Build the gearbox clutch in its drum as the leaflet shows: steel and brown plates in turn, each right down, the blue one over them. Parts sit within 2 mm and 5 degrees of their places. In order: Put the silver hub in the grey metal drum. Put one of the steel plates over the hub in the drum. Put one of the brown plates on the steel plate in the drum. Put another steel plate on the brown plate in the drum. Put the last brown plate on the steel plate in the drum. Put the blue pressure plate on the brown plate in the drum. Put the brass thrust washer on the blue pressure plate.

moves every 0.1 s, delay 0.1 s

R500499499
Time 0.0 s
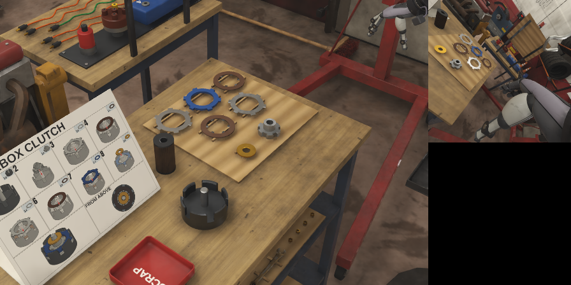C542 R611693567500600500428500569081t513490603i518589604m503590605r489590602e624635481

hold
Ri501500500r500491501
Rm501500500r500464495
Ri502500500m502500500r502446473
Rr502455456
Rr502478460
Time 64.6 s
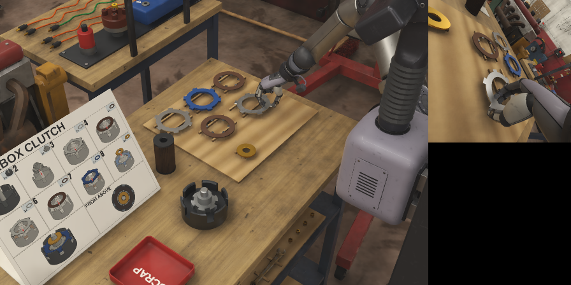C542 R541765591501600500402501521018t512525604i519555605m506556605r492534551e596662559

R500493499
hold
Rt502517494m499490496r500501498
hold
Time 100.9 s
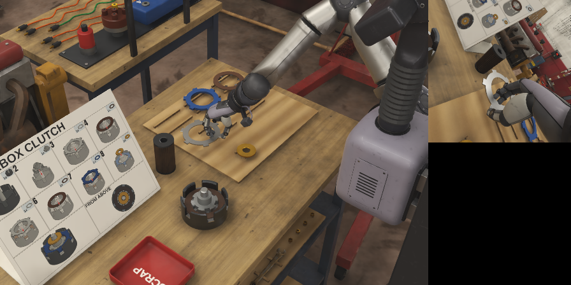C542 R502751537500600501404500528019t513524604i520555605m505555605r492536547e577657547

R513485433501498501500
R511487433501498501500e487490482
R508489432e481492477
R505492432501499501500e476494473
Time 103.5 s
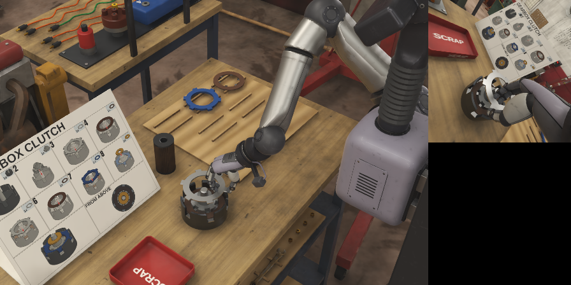C542 R504747485498600502403498525019t513524604i520555605m505555605r492536547e559653524

R500510499
R500516499
R500518499
R500516499500499501500
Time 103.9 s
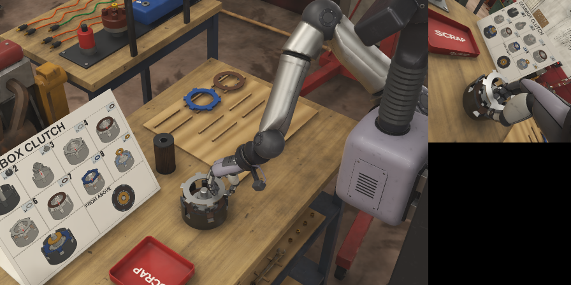C542 R504751485498600503403498524019t513524604i520555605m505555605r492536547e557655524

R500513499
R501508499
Rt500518494i498490497m500490496
hold
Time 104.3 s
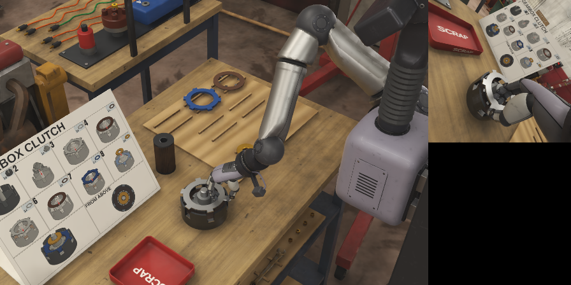C542 R504755484498600503403497523019t513524604i520555605m505555605r492536547e555658524

R500500500t500514496i499493498m500493497
Rt501505499i500498499m500498499
Rt501499500i501501500m499501500
Rt501498500i501502500m499502500
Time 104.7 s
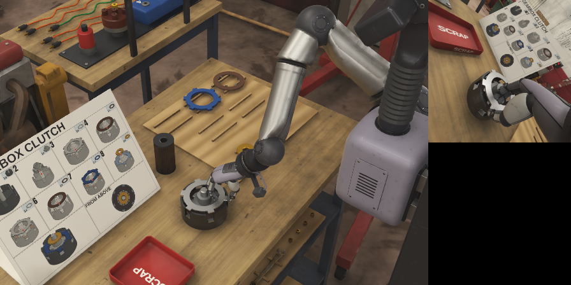C542 R504755484498600503403497523020t512524604i520556605m505556605r492536547e555658524

hold
Ri500501500m500502500
R500499499
R501494499
R501489499
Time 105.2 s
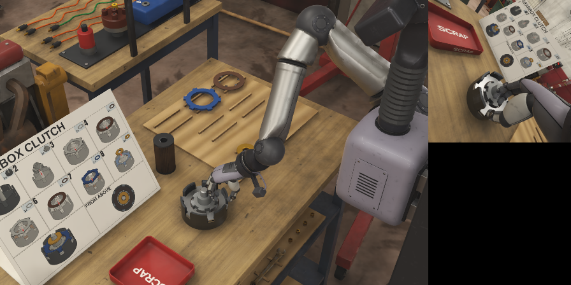C542 R504755485497600503403497524022t512522604i520557605m504556605r492536547e555658524

R502482499
R503478499t500499500r500499504
R503479499i500501500
R502485499m501501500r500499504
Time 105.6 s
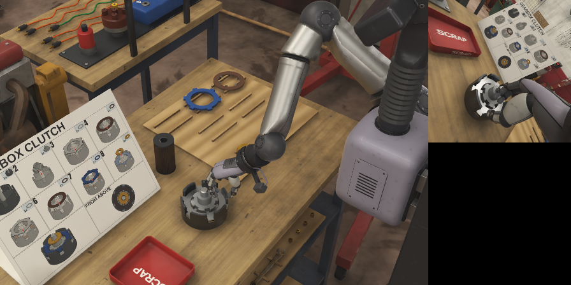C542 R504750484497600503403497524023t512522604i520557605m505558605r492536548e557655524

R501491499r500499504
Rr500499504
Rt500499500
Rr500500502
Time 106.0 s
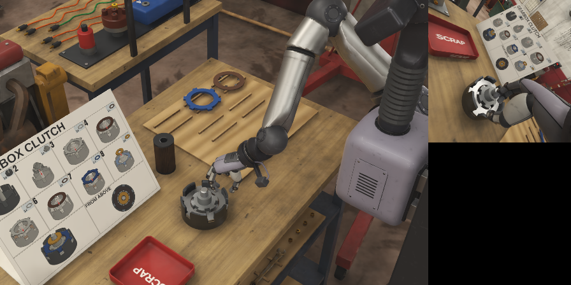C542 R505746484497600503403497523024t512521604i520558605m505558605r492534553e560652524

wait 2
Rt501499501i500502501m500499500
Rt500492502i499509502m499493497
Rt500482502i497520502m499484482
Rt500475499i496526499m499479467
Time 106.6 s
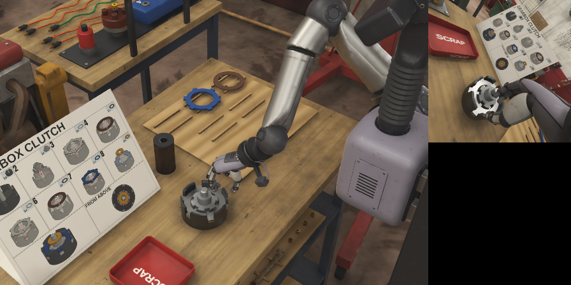C542 R505746484497600503403497523033t512514606i519567607m505551600r492534555e560652524

Rt501476497i496522497m500486464
Ri496513497m500494477
Rt500492498i496505498m501499491
Rm501500496
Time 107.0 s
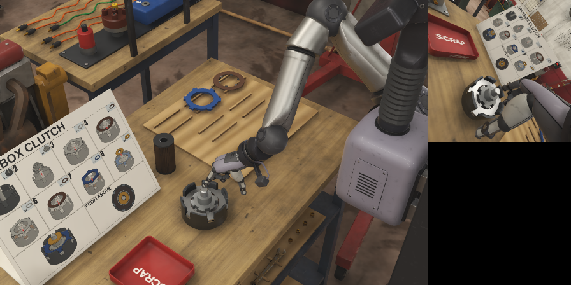C542 R505746484497600503403497524059t513491603i515588604m505536566r492534555e560652524

hold
hold
Rm500500499
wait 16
R501499507t500512501i500493501
R502498516t500517501i500488501
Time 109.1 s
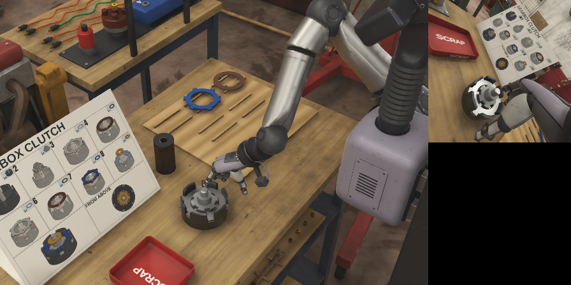C542 R505746485497600503403497523057t513492603i513586605m505537563r492534555e560652524

R504498531500501500500t500516501i500488501
R506498544t500514500i500492499e522499530
R507500557500502500500t500514500i500492499e529500537
R508501565t500513500i500490499e534502540
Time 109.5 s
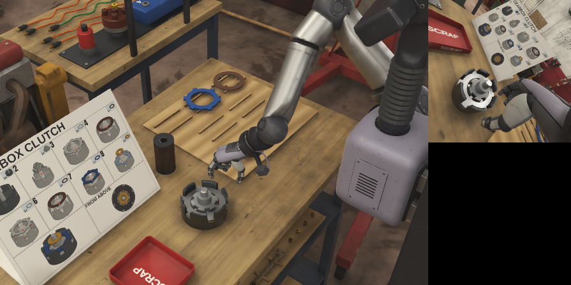C542 R506746497497600503403497524031t512511604i513572605m505537563r492534555e566651533

R509503570500502500500t500511500i500488500e536504539
R509504570500502500500i500488500e537505536
R509506570500503500500t500501500i500495500e536507532
R509507570500503500500t500502500i500495500e535508528
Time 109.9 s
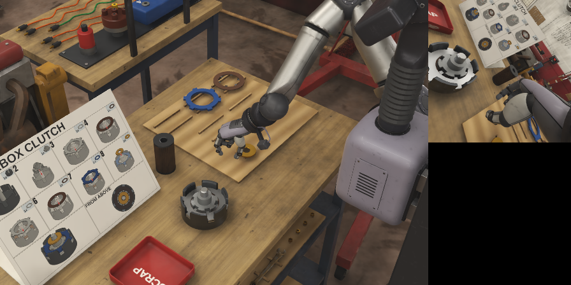C542 R508747517497600503404497526015t513521604i513560605m505536563r492534555e575652542

R509507571500503500500t500503499i500496499m500500499
R509507571500503500500t501513497i502487497m500500498r500500498
R509507570500503501500t500503499i500497499m499500500r500499500
R509508570500503501500t501509498i501491498m500500499r500500499
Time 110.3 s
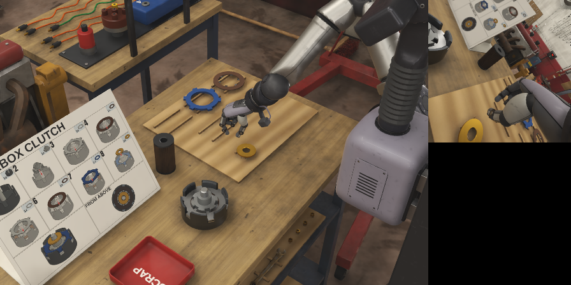C542 R512750544497600502405497530003t513529603i514551603m505536561r492534554e588655552

R508508570t500494502i499506502m500500501r500500501
R508509570500503500500i499505502
R508509570r500500501
R508509569501503500500
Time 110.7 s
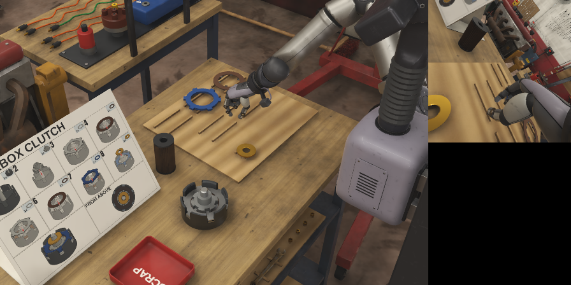C542 R514752564497600501405496532009t513525604i513555605m505536562r492534555e591657554

R509509570501503501500
R509509570
R509510570500503500500e476518502
R508510569e472523503
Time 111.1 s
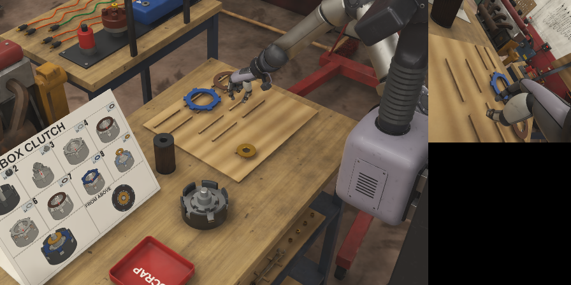C542 R517756591496600502407496535011t513523605i513556606m505536562r492534555e585661555

R507510566500502500500e474530505
R507510562e479536509
R507509554501501501500
R506507545
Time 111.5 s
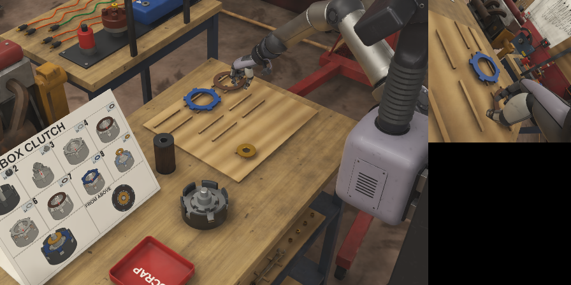C542 R519759610496600501407496537011t513523605i513556606m505536562r492534555e578668556

R504505532
R503503521
hold
R500500504
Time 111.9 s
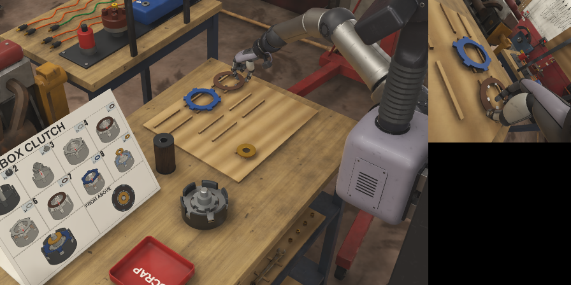C542 R521762621496600502407495537011t513523605i513556606m505536562r492534555e576679559

hold
R500499499
hold
hold
hold
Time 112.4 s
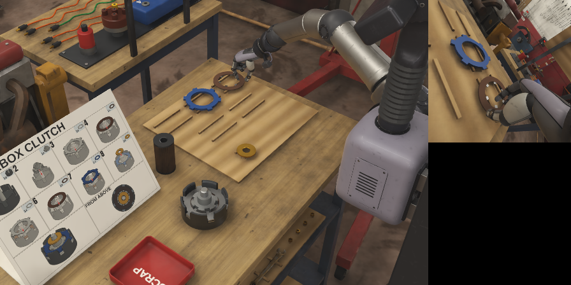C542 R521762621496600502407495537011t513523605i513556606m505536562r492534555e576680559

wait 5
R500502498
R500506498500501500500
R500509498
R500510499
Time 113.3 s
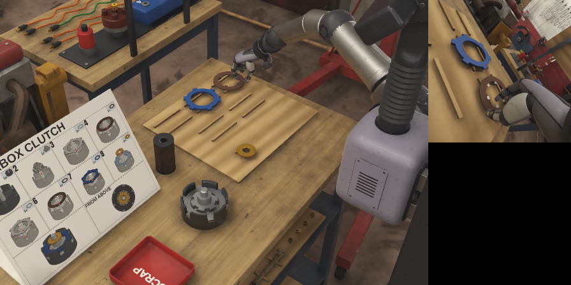C542 R521763621496600502408495538011t513523605i513556606m505536562r492534555e576681559

R500508499500500499500
R501506499
R504502497
R508500495500500500500
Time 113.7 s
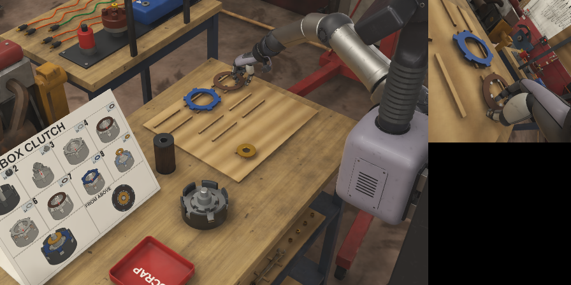C542 R521766621497600502408496538011t513523605i513556606m505537562r492534555e575683560

R512499494
R512499494
R508501496
R503503497
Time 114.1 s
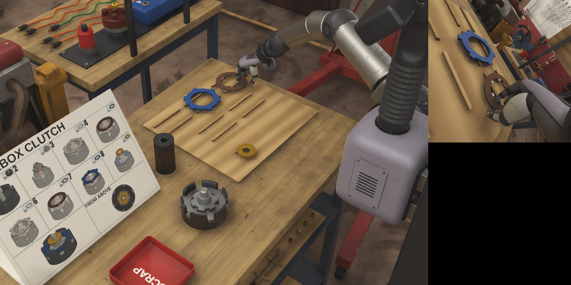C542 R524766620496600502408496538011t513523605i513557606m505536562r492534555e578680560

R499503499
R498502500
hold
hold
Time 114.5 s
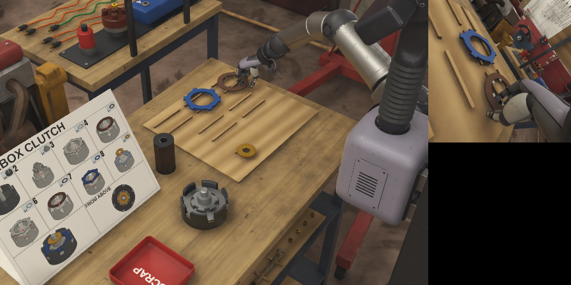C542 R524767620496600502408496538011t513523605i513557606m505536562r492534555e578681560

hold
Rt499505500i500495500
Rt499506500i500494500
Rt500506500i501494500
Rt500506500i501493500
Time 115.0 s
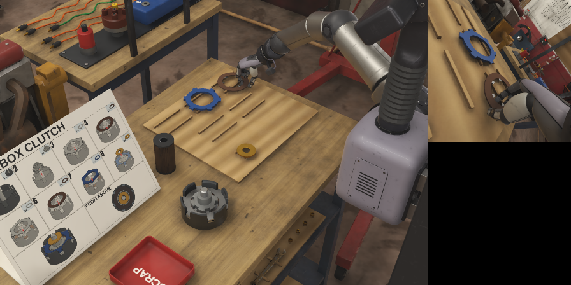C542 R524767620496600502408496538006t512527605i513553606m505536562r492534555e578681560

Rt501504498i501494498
Rt501509497i501490496m500500498r500500498
Rt502514495i502486494m500500497
Rr500500497
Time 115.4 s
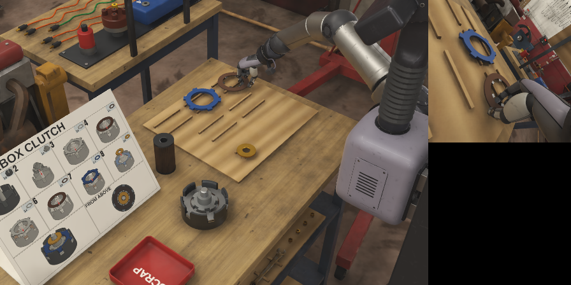C542 R524767620496600502408496538004t512527605i513550605m505537560r492534553e578681560

Rm500500497
R500497498i502488496m500500497r500500498
R500495498r500500498
R500491499
R500489499m500500497r500500498
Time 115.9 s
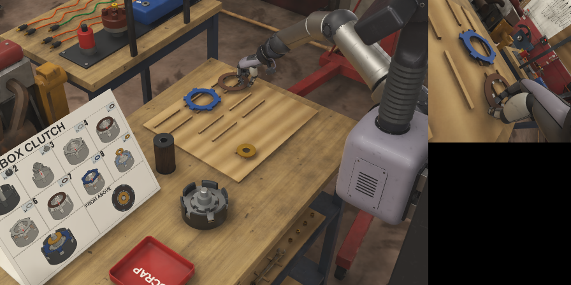C542 R524767620496600502408496538004t512528605i513551605m505537557r492534551e578680560

R500489499
R500491498r500500498
R500493498m500500498r500501498
hold
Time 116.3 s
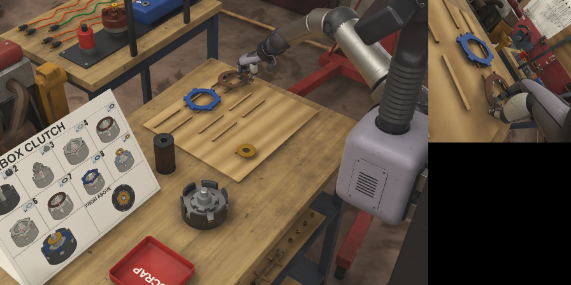C542 R524763620496600502408496538004t513528605i513551605m506537554r492534549e578678560

hold
hold
R499496493m500501499r500501499
R498494486
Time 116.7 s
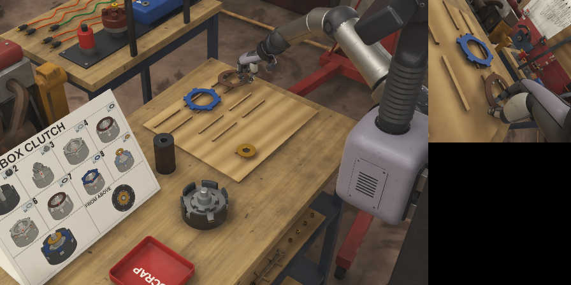C542 R524763619496600502408496538004t513528605i513551605m506537553r492535548e578678560

R496489474500499500500
R495486463500498500500
R492483450501495500500e512465489
R491483440501493500500e516464488
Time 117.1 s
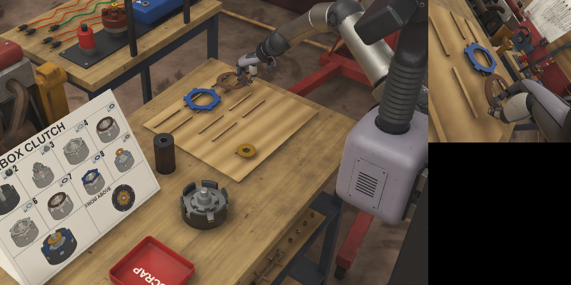C542 R522760610496600502407496536004t513528605i513551606m506538553r492536547e581669557

R490482434501491501500e518467489
R490483431501491501500e520472491
R490484430500490500500e521477493
R489485430500489500500e519483495
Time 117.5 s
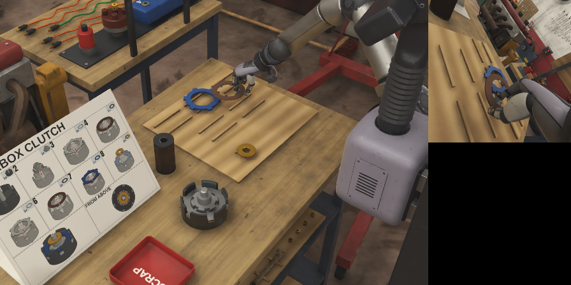C542 R519754588495600503404495527004t513528605i513551606m506538553r492536547e587659554

R489486430501489500500
R488487430501489501500
R489487429501489501500e510494498
R489488429500488501500e506496499
